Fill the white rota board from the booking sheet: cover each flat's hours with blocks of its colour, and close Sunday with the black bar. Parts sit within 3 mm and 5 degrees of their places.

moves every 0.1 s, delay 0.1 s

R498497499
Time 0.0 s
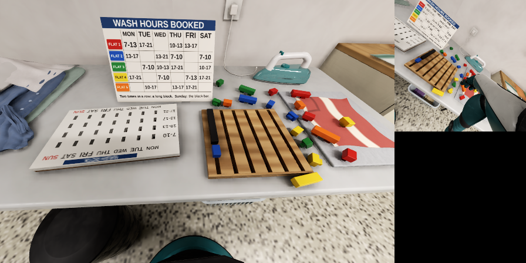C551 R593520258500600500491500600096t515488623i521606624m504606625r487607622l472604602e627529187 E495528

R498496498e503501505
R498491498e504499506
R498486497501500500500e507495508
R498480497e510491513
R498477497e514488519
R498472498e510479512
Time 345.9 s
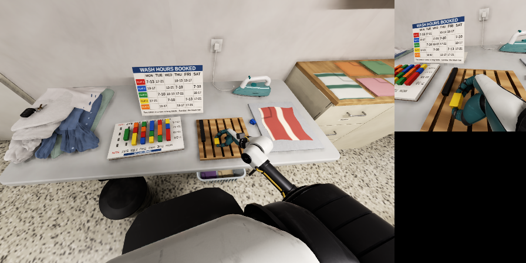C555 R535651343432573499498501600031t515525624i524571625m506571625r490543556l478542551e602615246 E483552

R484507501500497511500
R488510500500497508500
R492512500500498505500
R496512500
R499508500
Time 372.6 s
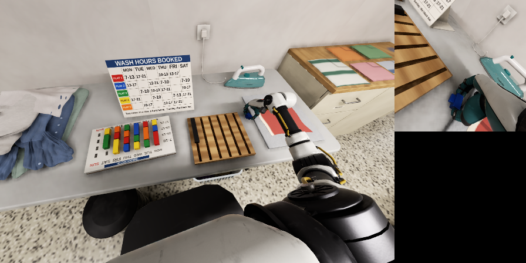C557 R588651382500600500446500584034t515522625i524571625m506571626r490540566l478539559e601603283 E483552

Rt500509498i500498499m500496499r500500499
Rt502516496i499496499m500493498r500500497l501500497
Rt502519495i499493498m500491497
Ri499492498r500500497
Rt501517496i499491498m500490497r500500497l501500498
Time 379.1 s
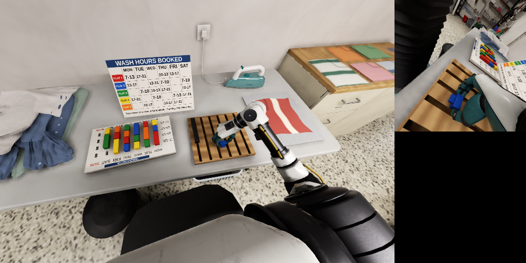C557 R542646332502600499402501480034t515522624i524571625m506571625r490543556l478542551e597614270 E483552

Rt500496500i500503500r500498506l501498505
Rr500499504l501499503
R499493499r500498507l501499506
R499482499r500499505l500499504
R503472499497501500500l500499504
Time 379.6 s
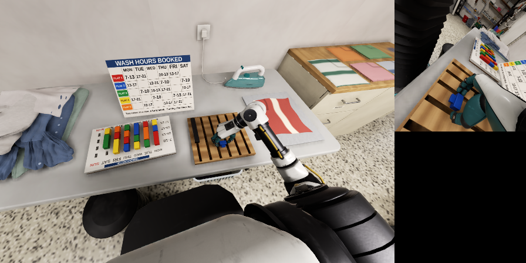C557 R542646332502600499402501480046t515516624i524577625m506577625r490541562l479540555e597614270 E483552

R511470497491503499500r500500502
R518475496485505498500
R522486495482507498500
R523493494481508498500
R524498493480508498500
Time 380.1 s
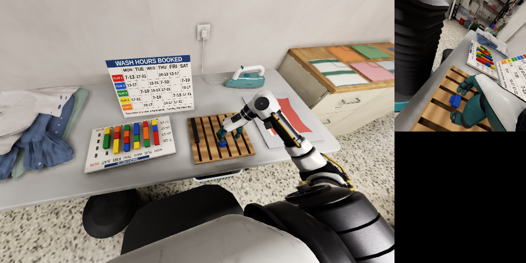C557 R548635330503598482401501486046t515516624i524577625m506577625r490540566l478539559e606602276 E483552

R524500494480507499500
R524502494481507500500
R522503494482507500500
R518503495485506500500
R512501496489504500500
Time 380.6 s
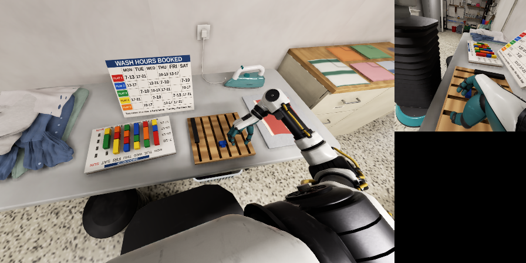C557 R560636326500587451400500499046t515516624i524577625m506577625r490540566l478539559e610597278 E483552

R506499497
hold
R500499499
hold
hold
B500500508
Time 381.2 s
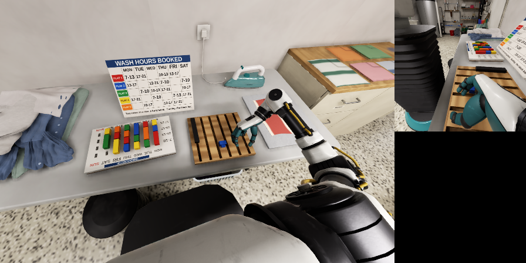C557 R563636325498582443400500502046t515516624i524577625m506577625r490540566l478539559e610597278 E483552

B500500525
B500500543
B500500553
B500500555
B500500549
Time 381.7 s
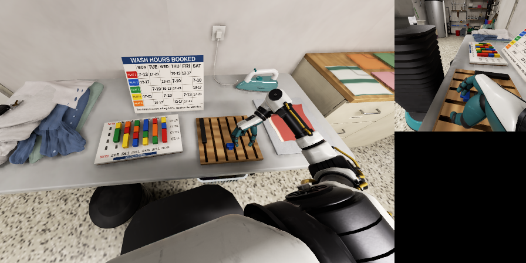C557 R563636325498582443400500502046t515516624i524577625m506577625r490540566l478539559e609597278 E483552

B500500534
B500500516
hold
hold
hold
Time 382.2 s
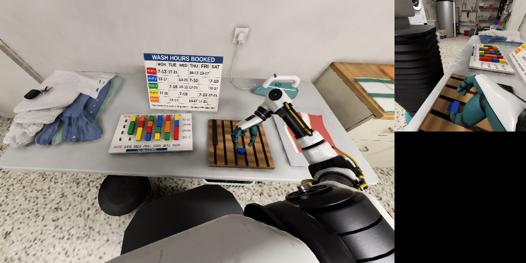C557 R563636325499582443400500502046t515516624i524577625m506577625r490540566l478539559e610597278 E483552

hold
R499500499
R499507498500501500500
R500515497500502500500
R500520495
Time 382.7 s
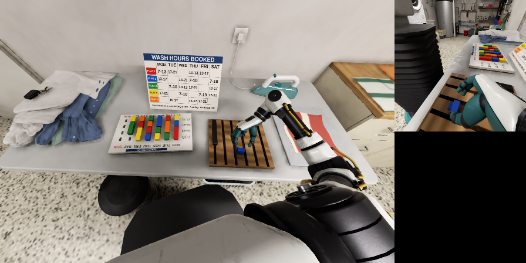C557 R563638325498582443400500503046t515516624i524577625m506577625r490540566l478539559e609598278 E483552

R499520495
R499516495
R499511496
R500505497
R499501498
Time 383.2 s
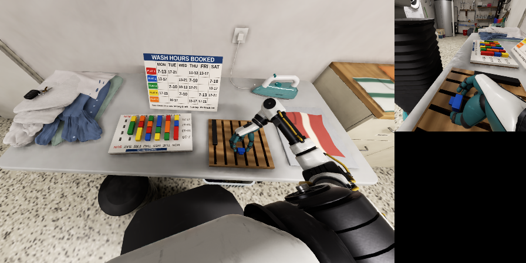C557 R563647323497582442400500504046t515516624i524577625m506577625r490540566l478539559e607602276 E483552

hold
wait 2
Rt500505500i500495500m500495500
hold
Rt500505500m500495500
Rt500504500i500496500m501495500
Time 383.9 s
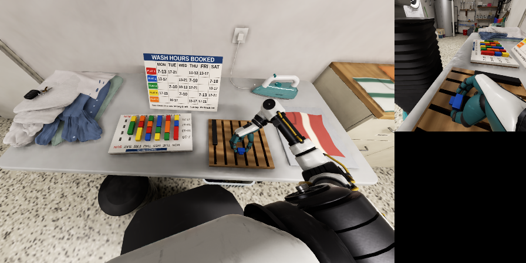C557 R563647323497582443400500504038t515520624i524573625m506573625r490540566l478539559e607602275 E483552

Rt500504500i500496500m501495500
Rt500504500i500496500m500495500
Rt500499500i500498500m500500499
Rt500507499m500497499r500500499
Rt501514497i499495499m500494498r500500497l501501498
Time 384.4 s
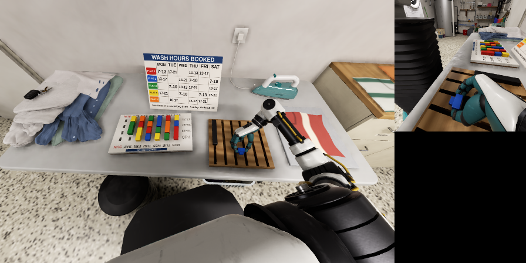C557 R563647323497582443400500504033t515521625i524570625m506570626r490540566l478539559e607602275 E483552

Rt501520495i499493498m499491497
Rt501518495r500500497l501501497
Rt501518496i499491498m499490497r500500497
R500492499m500490497r500500497l500500498
R500480499r500500497l500500498
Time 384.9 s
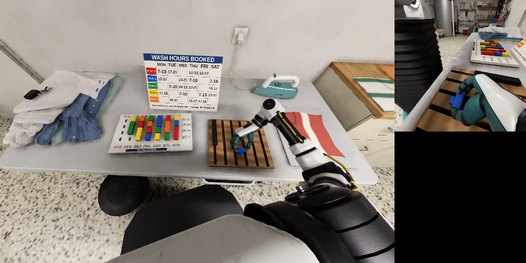C557 R563647323497582443400500504031t515524624i523570625m506569625r490540562l479540556e607602275 E483552

R502471500501501495500
R506468500503502489500r500501497l500501498
R510473500504504484500
R512480501505504482500
R512488502505505482500r499501498l500501498
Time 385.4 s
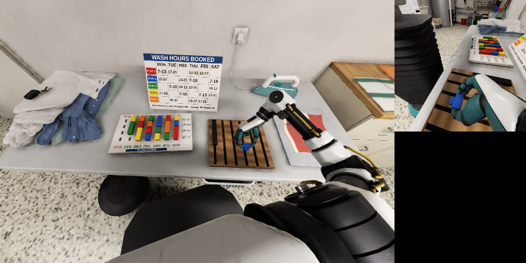C557 R566635323508584446401515508031t515523625i523569625m506569625r490541558l479541553e614592276 E483552

R512492503506505481500
R512494504507506482500
R512495505508506482500r500502499l500500499
R512497505509506483500
R512498504510507483500
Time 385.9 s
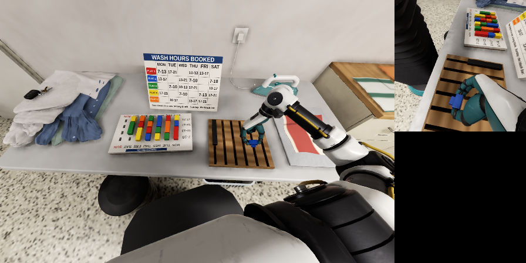C557 R574632326530584454412543521031t515523625i523569625m506569625r490543556l478542551e619584276 E483552

R512498504510508483500
R511499504510508484500
R510500504511508485500
R509500504512509486500
R509500503512509486500
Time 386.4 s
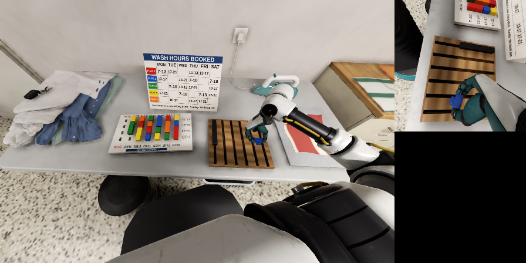C557 R580632328545581462428558538031t515523625i523569625m506569625r490543556l478542551e622579274 E483552

R509500501512510487500
R508501499512511488500
R507500498513511488500
R504501498510509491500e501504493
R502500498506505495500e499509494
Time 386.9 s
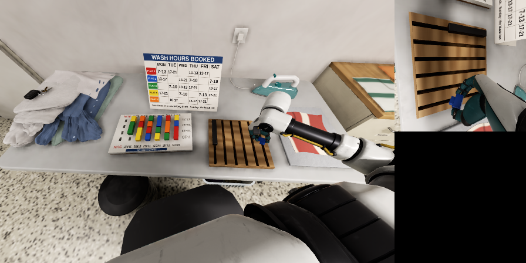C557 R585633329556577470450561562031t515523625i523569625m506569625r490543556l478542551e625573271 E483552

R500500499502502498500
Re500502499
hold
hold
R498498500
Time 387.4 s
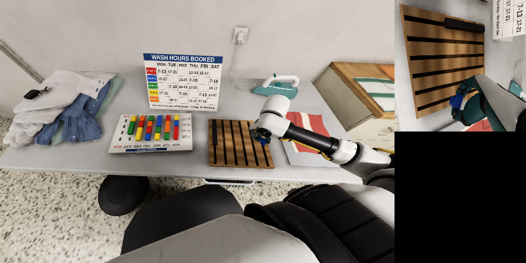C557 R586633329558576471456559568031t515523625i523569625m506569625r490543556l478542551e624575270 E483552

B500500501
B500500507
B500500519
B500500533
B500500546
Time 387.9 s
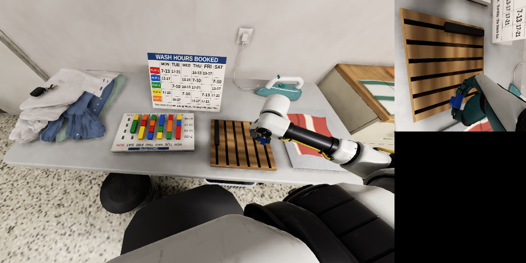C557 R586633329558576471456559568031t515523625i523569625m506569625r490543556l478542551e625575269 E483552

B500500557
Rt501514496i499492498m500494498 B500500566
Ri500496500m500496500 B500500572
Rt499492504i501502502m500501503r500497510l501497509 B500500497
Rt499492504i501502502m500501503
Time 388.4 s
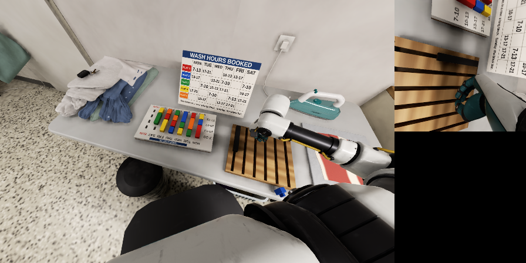C557 R586633329558576471456559567002t516542620i522559623m506558622r490543556l478542551e624575270 E483552

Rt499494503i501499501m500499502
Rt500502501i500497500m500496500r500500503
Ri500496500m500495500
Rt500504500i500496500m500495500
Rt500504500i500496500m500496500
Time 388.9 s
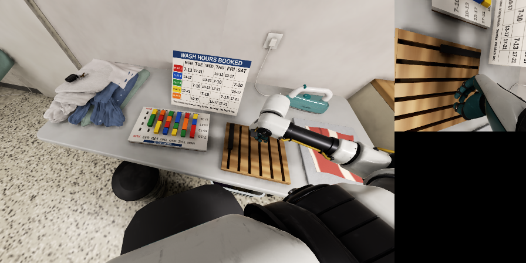C557 R586633329558576471456559567004t515537624i523558625m506555625r490540566l479539560e625575270 E483552

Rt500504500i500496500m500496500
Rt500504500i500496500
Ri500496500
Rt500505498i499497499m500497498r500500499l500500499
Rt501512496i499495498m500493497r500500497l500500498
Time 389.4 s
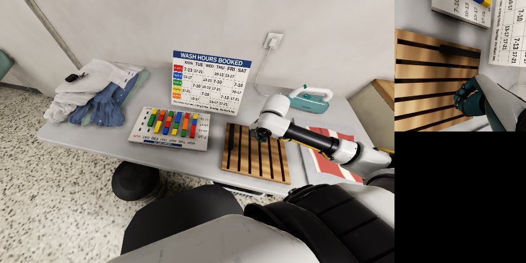C557 R586633329558576471456559567000t516541624i524552625m506551625r490540566l479539560e624575270 E483552

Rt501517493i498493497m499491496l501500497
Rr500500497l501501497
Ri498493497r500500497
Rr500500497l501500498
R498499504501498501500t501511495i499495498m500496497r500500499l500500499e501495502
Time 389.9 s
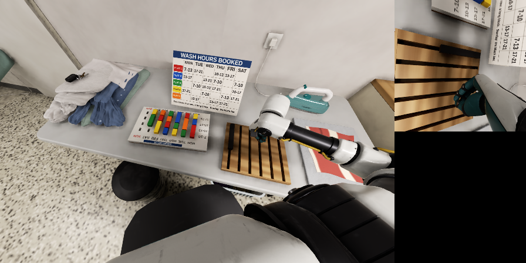C557 R586633329558576471456559567000t515544623i523552625m505549625r490540562l479540556e625575270 E483552

R496499512502496504500t500498499i500505500m501507500r500500502l500500501e502486505
R495499521503492508500t500483501i501514501m501516501l500500502e503479509
R493499529504489511500t500480502i501515501m501521502l500499503e501486507
R491499532505487513500t500481501i500515500m500516500r500500502l500500502e499501503
R489500531505487514500m500508500r500500502l500500502e495520499
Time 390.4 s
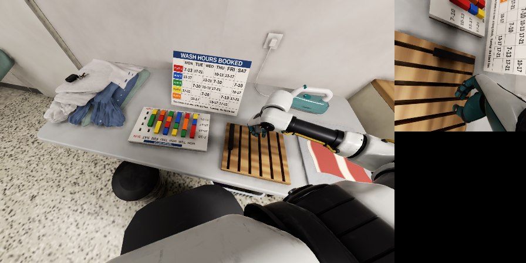C557 R585633336554582479445553564016t515532624i524563626m507563626r490540563l479539557e625569273 E483552

R486500526505486514500r500500502e493525499
R483501521504486515500r500500502l500500501e493522500
R480500515503486515500
R478500508502486515500
R474500502501486514500
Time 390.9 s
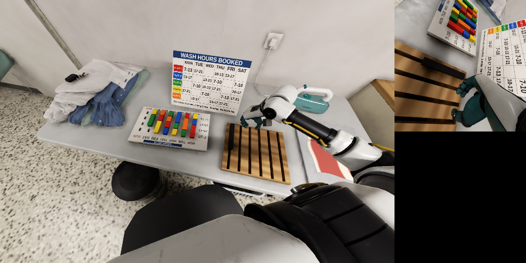C557 R576634349532595496418530549034t515522624i523571625m507571626r490540566l479539559e622578273 E483552

R471500496501486514500
R468501491500487515500
R467501487499487515500
R468501486498488513500
R472500488498490511500
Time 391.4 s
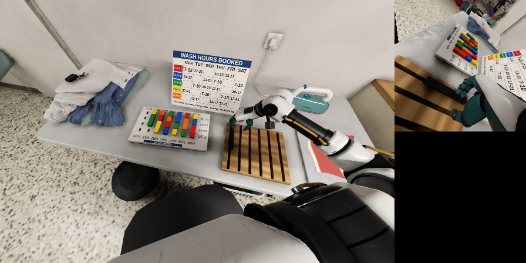C557 R560636346508600501404508528034t515522624i523571625m507571626r490540566l479539559e621582273 E483552

R481499491499493507500
hold
R497499498500499501500
hold
hold
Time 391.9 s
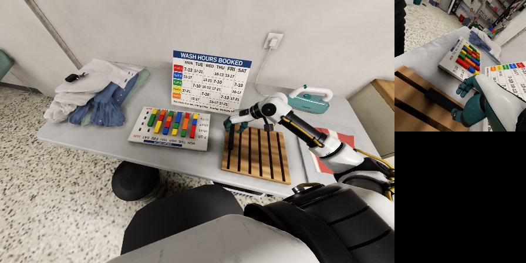C557 R554636343500600500402500520034t515522624i523571625m507571626r490540566l479539559e619587272 E483552

R500507499
R501516498
R501522498
R500520499
R499516499
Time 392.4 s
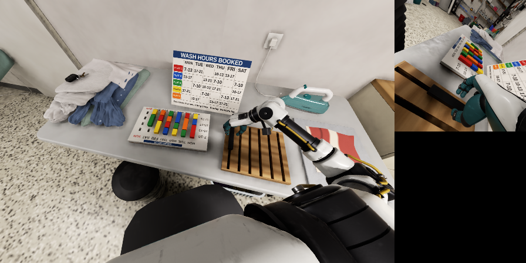C557 R555643343500600500402500521034t515522624i523571625m507571626r490540566l479539559e616592271 E483552

R499512499
R499506500
hold
hold
hold
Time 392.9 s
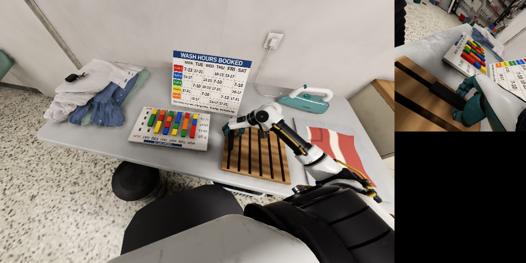C557 R555647343500600500402500520034t515522624i523571625m507571626r490540566l479539559e613599269 E483552

R499499499t500504500i500496500m500494499
hold
Rm500495500
Rt499503500i500496500m500496500
Rt499503500m500496500
Ri500496500m500495500
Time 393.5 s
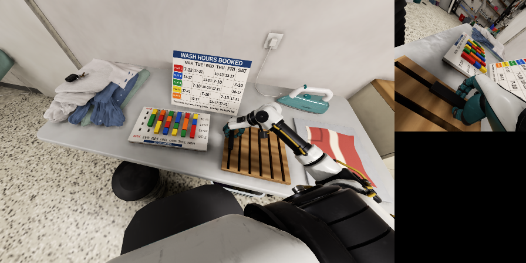C557 R554647343500600500402500520025t515526624i523567625m507565625r490540566l479539559e612599269 E483552

Rt500499500i500496500m499500500
Ri500496500
Ri500498500m500501499
Rt501507499m500495499r500500499
Rt501513497i499495498m500492498r500500497l501500497
Rt502518495i499493497m500491497
